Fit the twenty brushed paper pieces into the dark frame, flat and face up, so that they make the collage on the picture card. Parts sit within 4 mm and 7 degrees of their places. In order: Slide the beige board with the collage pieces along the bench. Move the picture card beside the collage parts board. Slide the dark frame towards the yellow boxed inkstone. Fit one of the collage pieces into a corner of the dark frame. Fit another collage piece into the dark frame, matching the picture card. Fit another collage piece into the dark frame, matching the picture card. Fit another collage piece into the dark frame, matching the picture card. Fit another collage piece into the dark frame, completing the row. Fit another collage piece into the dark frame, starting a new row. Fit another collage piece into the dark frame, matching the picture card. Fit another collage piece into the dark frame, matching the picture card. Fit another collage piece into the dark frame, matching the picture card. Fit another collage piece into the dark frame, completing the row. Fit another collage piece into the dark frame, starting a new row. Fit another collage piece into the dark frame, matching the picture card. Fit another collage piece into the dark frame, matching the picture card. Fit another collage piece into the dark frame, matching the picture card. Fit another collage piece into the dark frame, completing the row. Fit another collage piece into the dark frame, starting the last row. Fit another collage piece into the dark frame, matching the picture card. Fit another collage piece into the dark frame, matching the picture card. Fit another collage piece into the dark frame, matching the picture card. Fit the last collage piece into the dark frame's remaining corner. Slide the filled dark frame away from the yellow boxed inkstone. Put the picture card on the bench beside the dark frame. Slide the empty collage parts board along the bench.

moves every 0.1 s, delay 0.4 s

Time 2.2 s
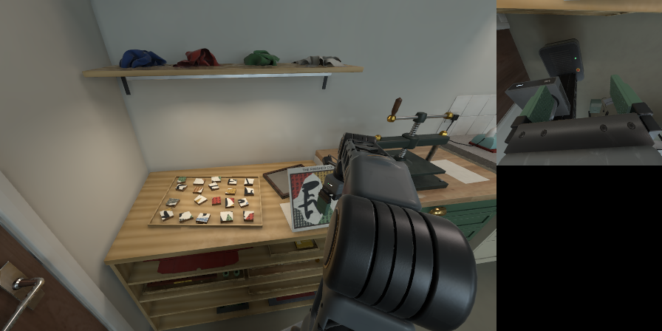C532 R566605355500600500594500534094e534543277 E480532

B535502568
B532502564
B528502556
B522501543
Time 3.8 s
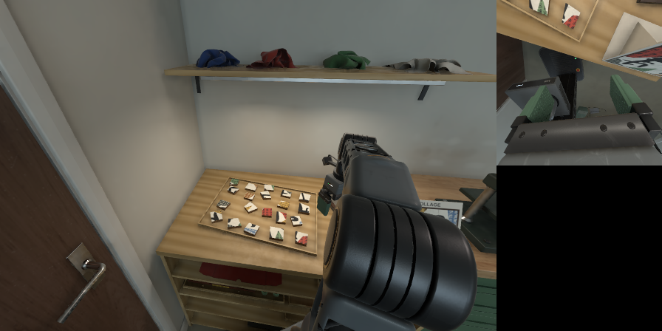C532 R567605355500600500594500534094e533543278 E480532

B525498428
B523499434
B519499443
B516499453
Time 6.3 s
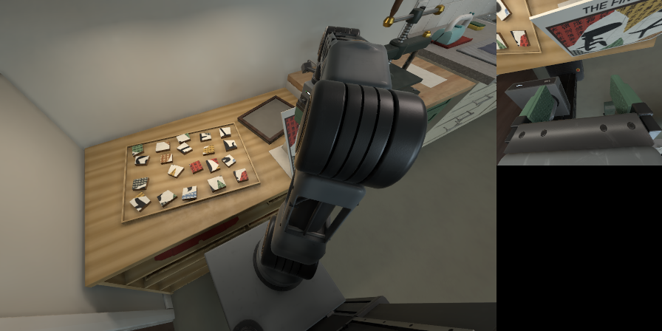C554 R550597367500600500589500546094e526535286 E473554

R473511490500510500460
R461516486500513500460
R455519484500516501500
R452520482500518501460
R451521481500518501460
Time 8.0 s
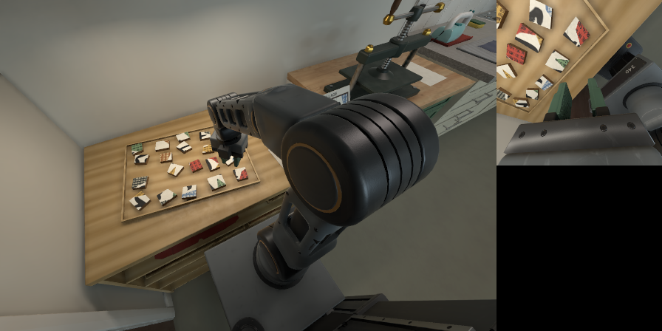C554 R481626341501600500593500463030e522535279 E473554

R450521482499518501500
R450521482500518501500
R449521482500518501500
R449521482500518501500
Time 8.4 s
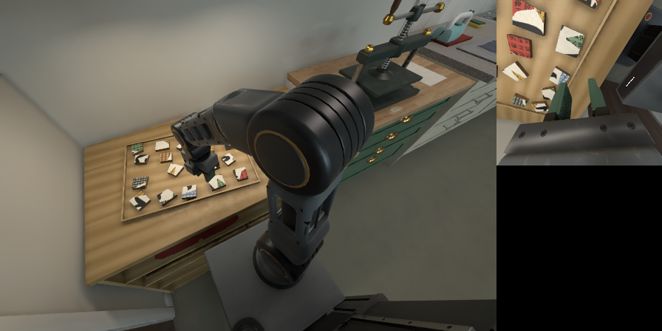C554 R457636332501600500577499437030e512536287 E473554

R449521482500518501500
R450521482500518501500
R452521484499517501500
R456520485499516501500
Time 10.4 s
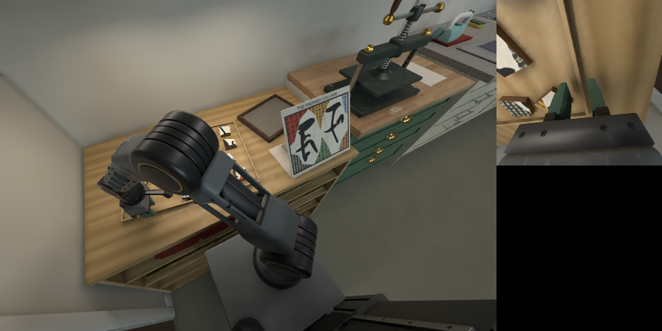C554 R414662316500600500532500405030e474555295 E473554

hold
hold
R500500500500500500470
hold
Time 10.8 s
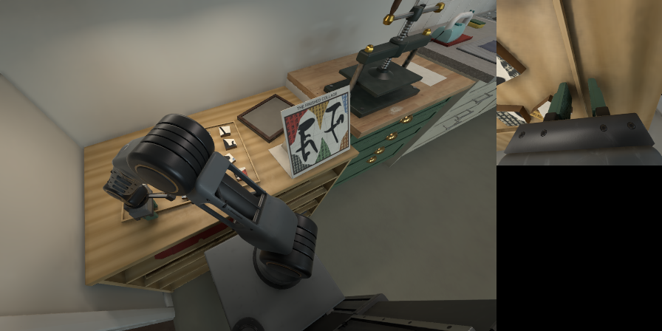C554 R414666315500600500532500405030e472557295 E473554

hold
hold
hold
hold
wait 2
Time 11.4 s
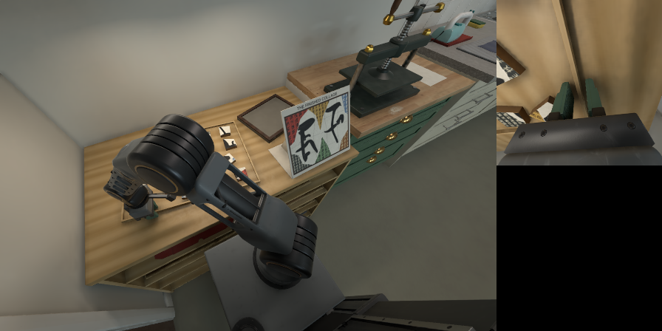C554 R414666316500600500532500405010e472557295 E473554

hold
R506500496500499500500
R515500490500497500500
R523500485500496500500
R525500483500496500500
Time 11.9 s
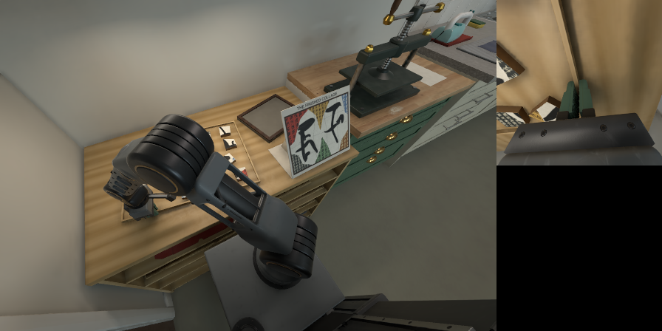C554 R414666315500600500532500405006e472557295 E473554

R526500483500496499500
R526500483500496499500
R526500483500496499500
R527500483500497499500
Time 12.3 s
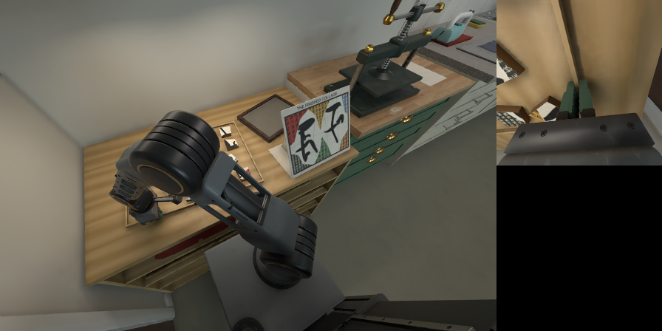C554 R422666310499600500538500408006e477553293 E473554

R527500483500497499500
R526501483500497499500
R523501485500497499500
R521501487500498498500
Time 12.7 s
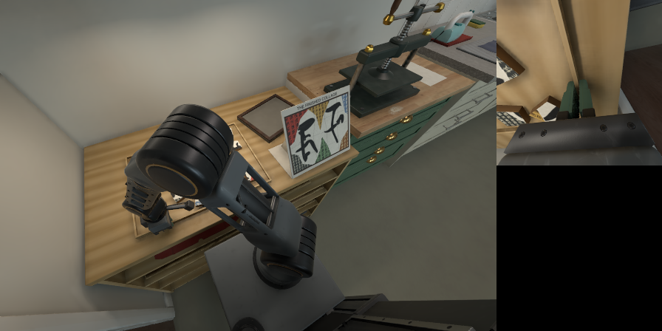C554 R433666303499600500545501411006e483548289 E473554

R514501492500499498500
hold
hold
R501501500501501499514
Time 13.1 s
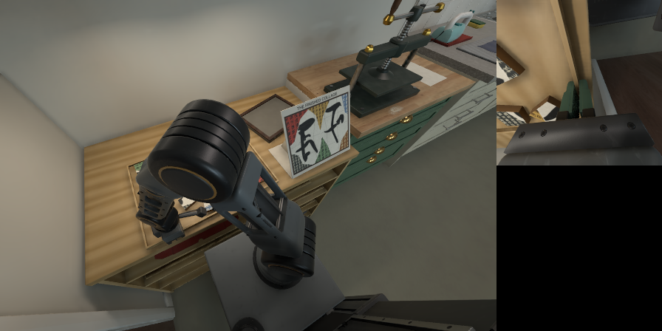C554 R443666296499600500551500414006e488544286 E473554

R501501500501501499507
hold
hold
hold
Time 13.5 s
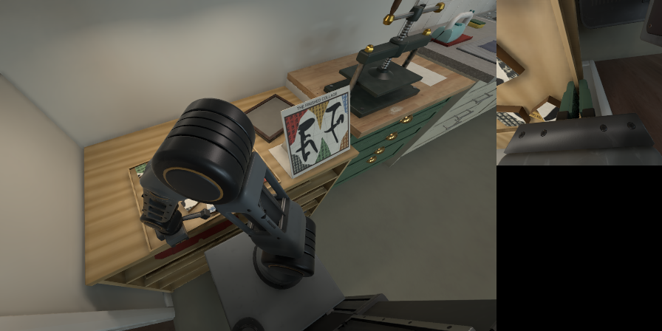C554 R444666296499600500551500414006e489544285 E473554

hold
hold
hold
R499487500
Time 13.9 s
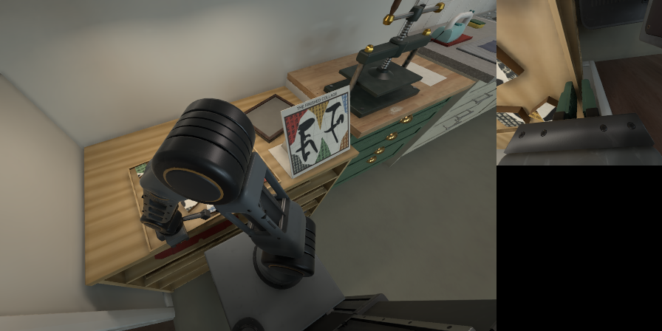C554 R444666296500600500551500414013e489544285 E473554

R501472502500500500537
R509462509499500500500
R518461518498500499500
R527466525498499498500
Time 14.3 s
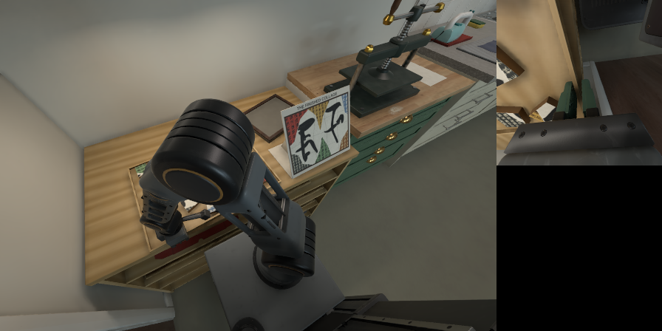C554 R445664295500600500551500414013e490543285 E473554

R533472530498499497500
R535474533498499496500
R536475534498499496500
R536475533499499497500
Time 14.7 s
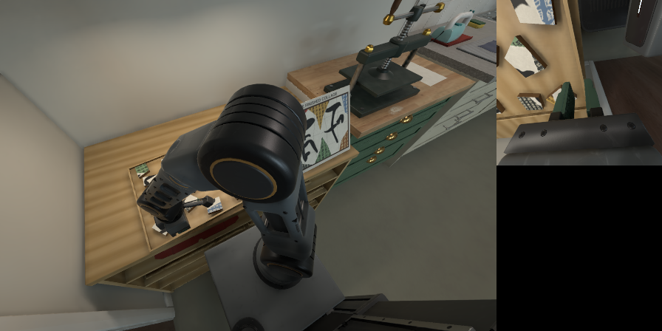C554 R451648302501600498551498414029e507537283 E473554

R536475533499500497500
R536474534498499496500
R535474534498499496500
R535474533498499496500
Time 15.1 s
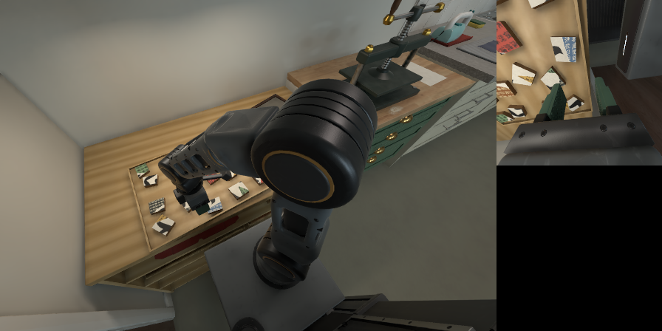C554 R467637316505600495552493415050e519535280 E473554

R536474534499499496500
R536474534499499496500
R536475533498500497500
R536475534498500497500
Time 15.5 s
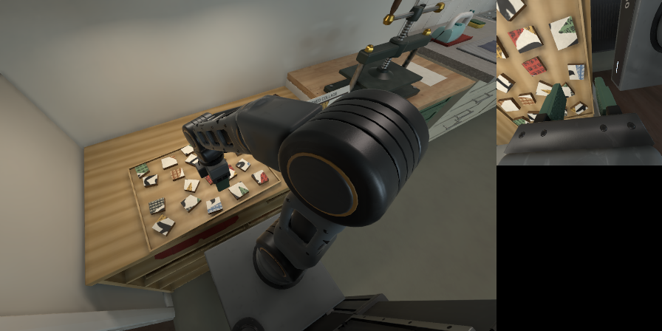C554 R482626330510599492552488416050e524535277 E473554

R536474535498499496500
R536475534498499496500
R536476534498499496500
R538479535498499495500
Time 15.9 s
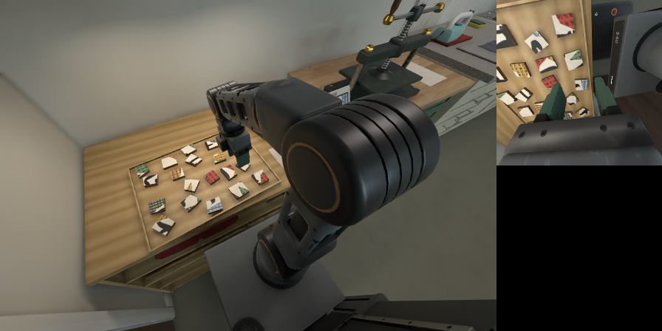C554 R497615344513598489552484416050e523535278 E473554

R538481536498499495500
R539484536497499495500
R540487537497499495500
R541491538497500494500
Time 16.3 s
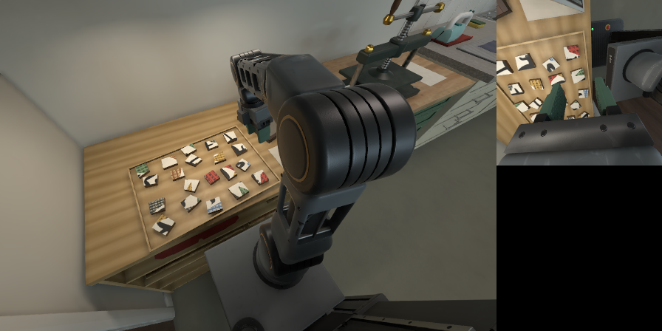C554 R512604359519597486552478418050e522535286 E473554

R541493538497500493500
R541496538496499493500
R542500538496499493500
R542504538496500492500
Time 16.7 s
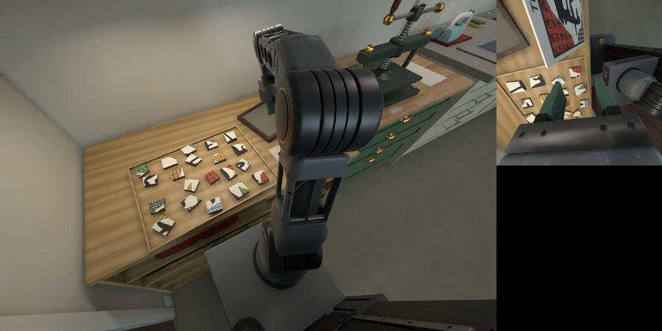C554 R529599374525595481551471419050e522538300 E473554

R541506538496500492500
R539508536496500492500
R536509533496500493500
R530508526496499494500
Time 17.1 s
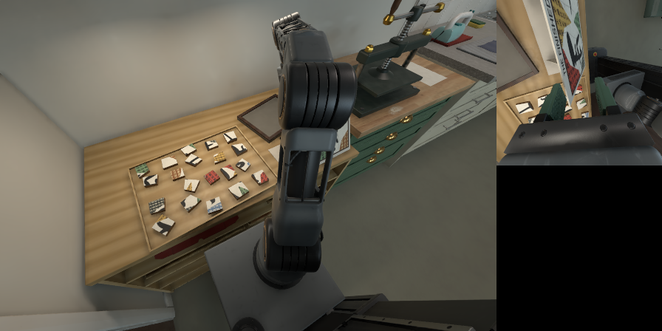C554 R546598390535591476548461421050e526546318 E473554

R521507518498499495500
R511503509
R503501504500500499500
hold
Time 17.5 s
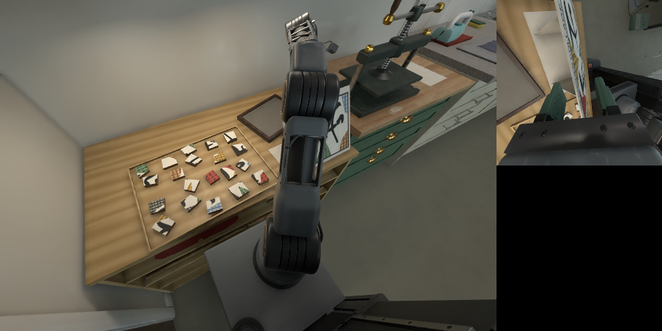C554 R562601404544585470544451425050e530560334 E473554

hold
hold
R503506497
R505512494
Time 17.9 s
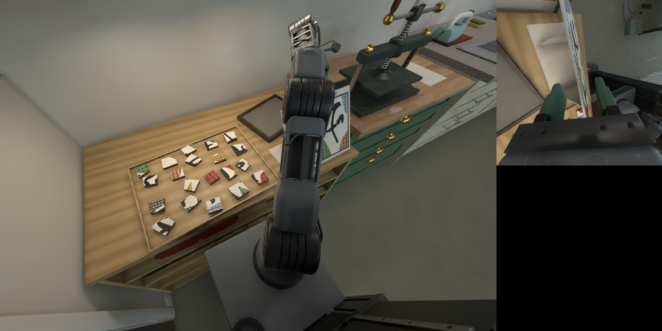C554 R564602406545584470543450425050e531563337 E473554

R506515491
R506516491
R506514492
R505511494
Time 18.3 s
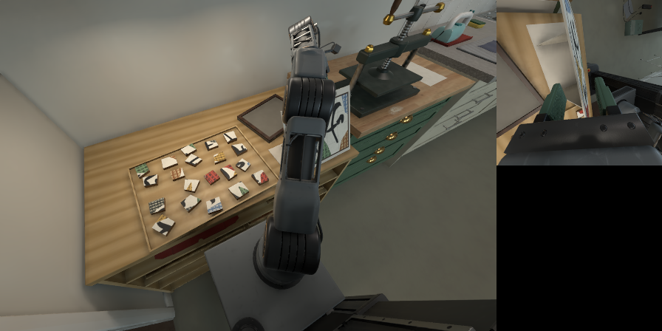C554 R565605404545584470543450425050e532562336 E473554

R502506497
hold
R500500500
R500500500500500500460
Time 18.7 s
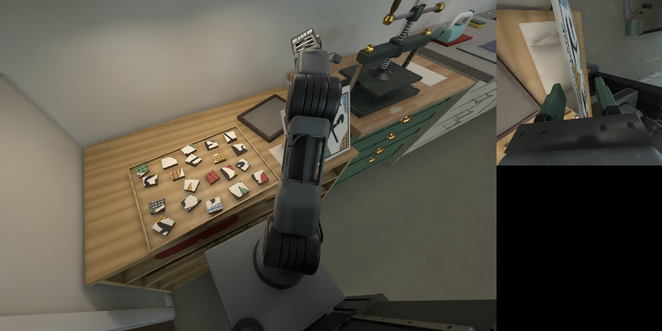C554 R568610401545584470543450425050e532559333 E473554

R500500500500500500460
R500500500500500500460
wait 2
R500500500500500500460
R500500500500500500467
hold
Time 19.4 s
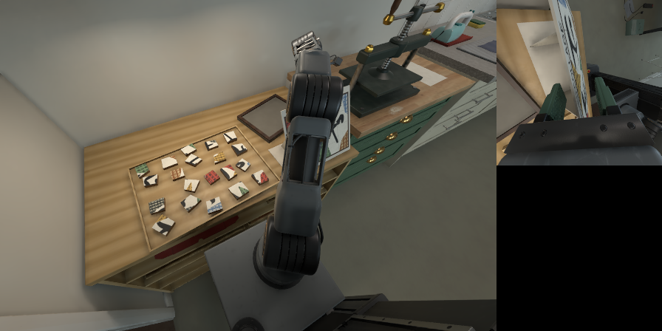C554 R568611401545584470543450425042e533559333 E473554

hold
hold
hold
hold
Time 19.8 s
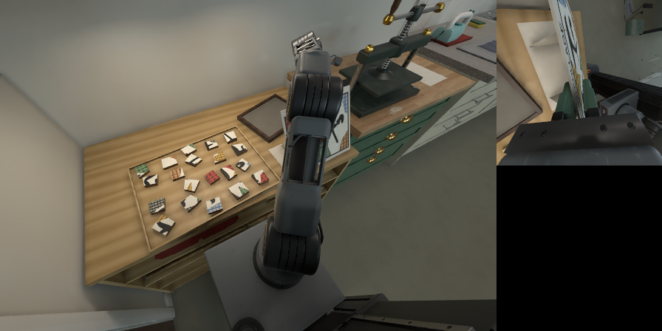C554 R568611401545584470543450425003e533559333 E473554

hold
hold
R500498500
hold
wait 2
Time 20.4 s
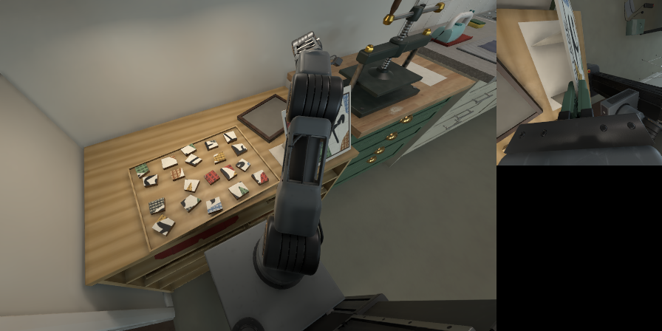C554 R568611401545584470543450425003e533559333 E473554

R500486500
R498472500500498500500
R487468498500490499500
R475474497500480499500
R467485497500473500500
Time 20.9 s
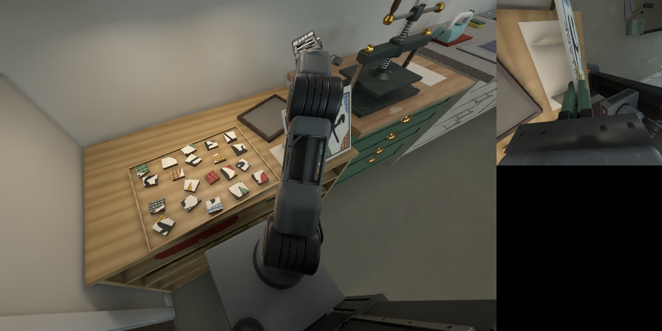C554 R568610401545584470543450425003e533559333 E473554

R464495497499470500500
R462499497499469500500
R461499497499469500500
R461499498499469500500
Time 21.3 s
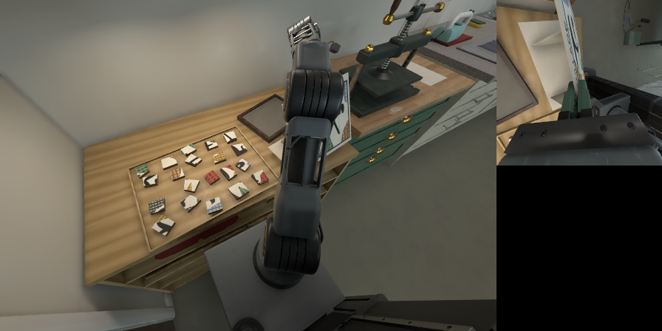C554 R561598401551584480557450435003e527551324 E473554

R460500499499469500500
R459500499500469500500
R459499499500469500500
R459499499499469500500
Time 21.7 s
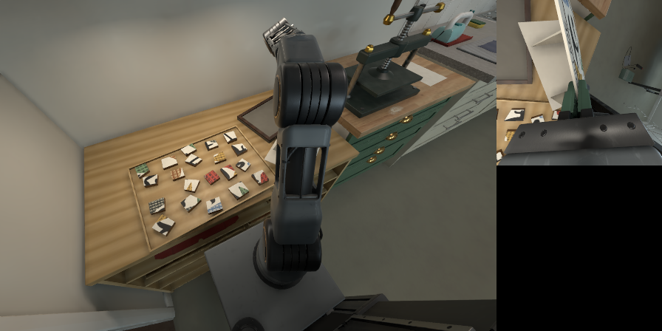C554 R544598399555584505580449469003e521543312 E473554

R459499500499469500500
R458499501500468500500
R458499501500469500500
R457499502500469500500
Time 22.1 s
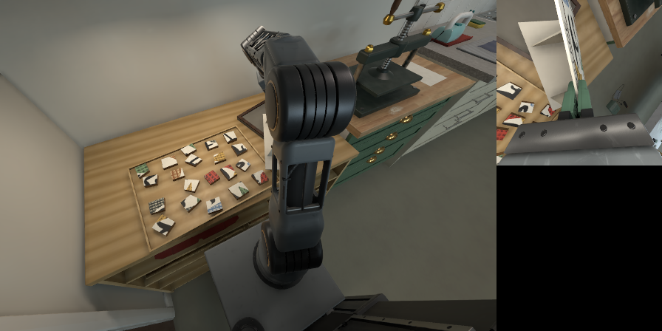C554 R524598399544584532585450514003e519539302 E473554

R456499503500469500500
R456499503500469500500
R456500503500468500500
R456499504500468500500
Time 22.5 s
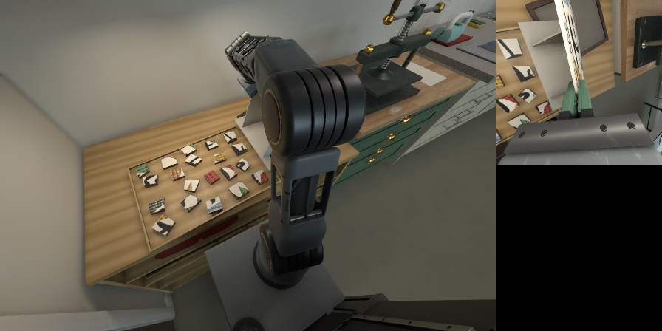C554 R506598399524584549569450552003e518537296 E473554

R456499504500469499500
R455499505500469500500
R455499505501469500500
R455499506501468500500
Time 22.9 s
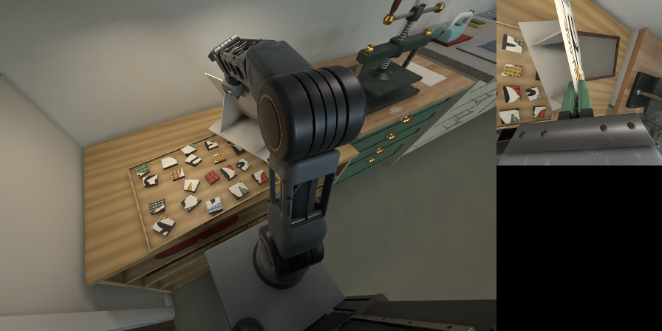C554 R489598400502584554542450576003e517538296 E473554

R455499506500469500500
R453499507500469500500
R451500507501472500500
R448499509501480501500
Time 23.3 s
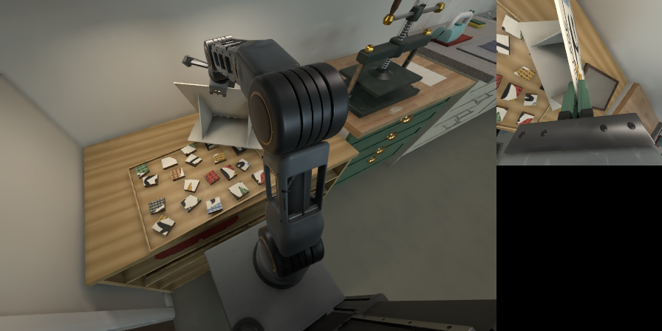C554 R467598403474584548497450586003e513540302 E473554

R447499511500489501500
R447499512500495500500
R448501513
R454508511
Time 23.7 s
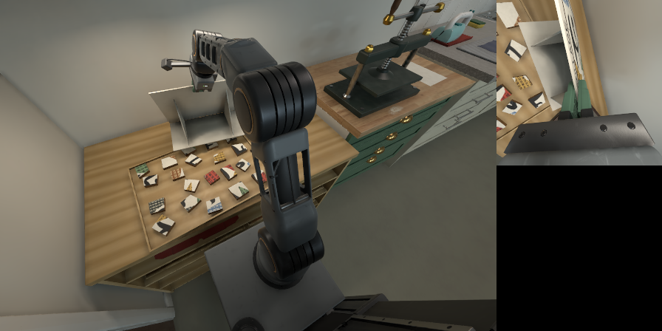C554 R449598405459584535466450579003e505546313 E473554

R464515509
R480521506
R493524503
R500519500
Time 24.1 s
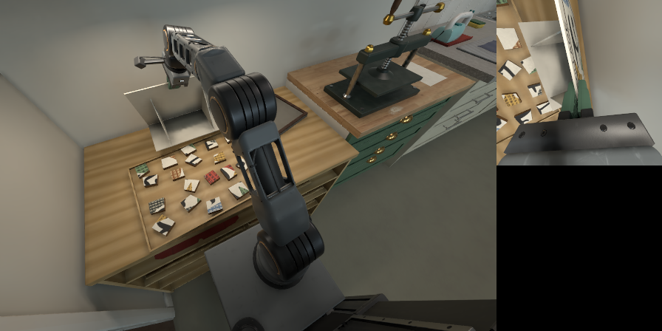C554 R426599410457584532460450577003e493558324 E473554

R501513500
R501506500
hold
hold
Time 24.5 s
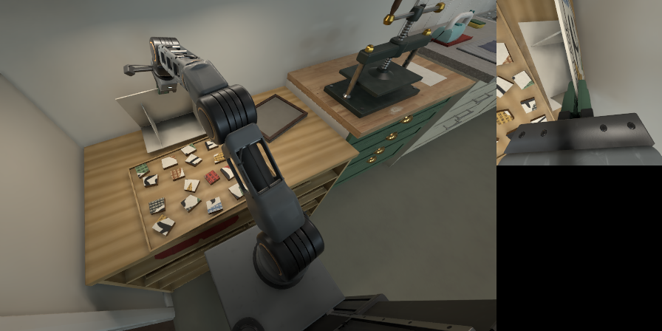C554 R419608412456584532460450577003e489563326 E473554

hold
R500500500501500500522
hold
R500499500
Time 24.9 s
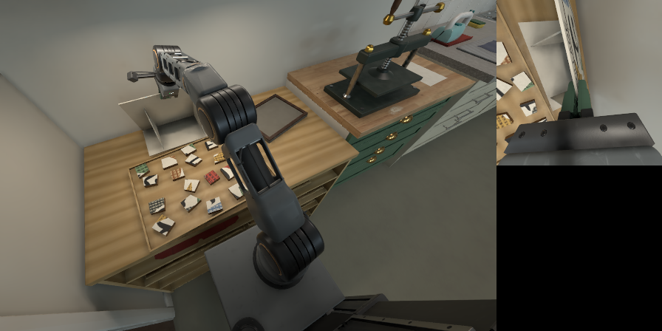C554 R419610412456584532460450577003e489563327 E473554

hold
hold
hold
hold
hold
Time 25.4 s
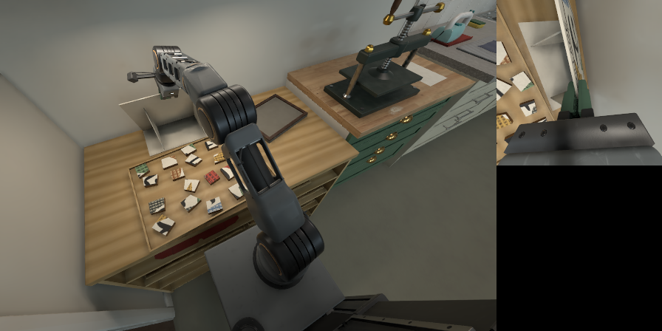C554 R419610412456584533460449577017e489563326 E473554

R502494497
R504484491
R506478488
R506479488
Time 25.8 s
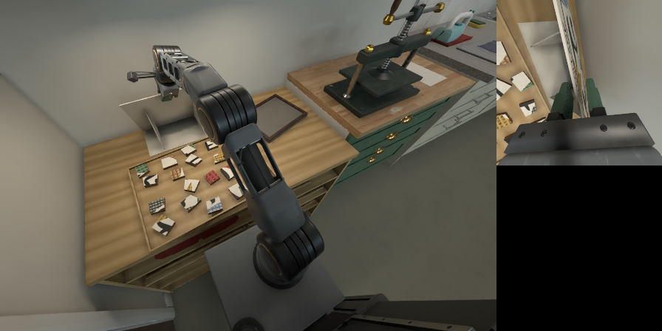C554 R419610412456584533460449577025e490563326 E473554

R504485492499500500500
R502493496
hold
hold
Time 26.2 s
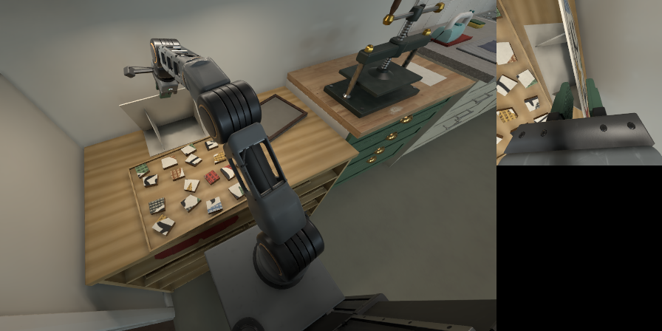C554 R421603408456584533460449576025e492557322 E473554

hold
hold
R500501501
hold
hold
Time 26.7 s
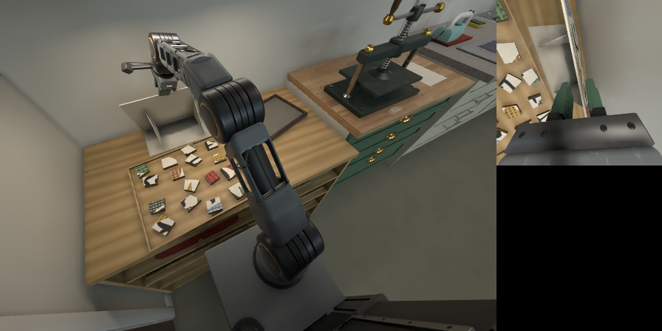C554 R421601407456584532460450577025e493557321 E473554

hold
R513501499499508499515
R526503499498516498500
R538504498497523497500
R544507499496527496500
R548509500495530496500
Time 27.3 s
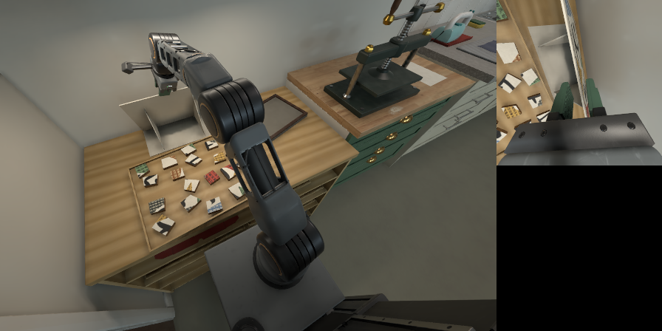C554 R423601407458584533463451579025e494556321 E473554

R549510501495531497500
R548512501494531497500
R547513501494530497500
R548515503494530498500
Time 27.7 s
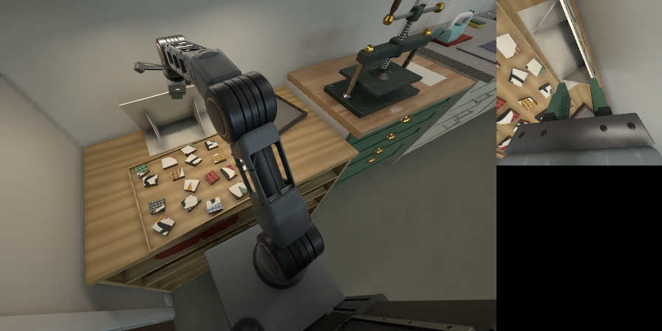C554 R441604407476588541494456590040e499549315 E473554

R547516504494530499500
R546517504494531500500
R545518504494531501500
R545519505494530502500
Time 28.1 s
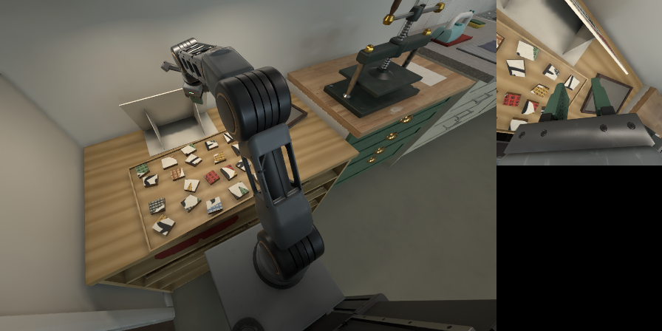C554 R462610407498592540533463587040e503547315 E473554

R545520507494530502500
R545522508494530502500
R544522508495530503500
R543523509496530504500
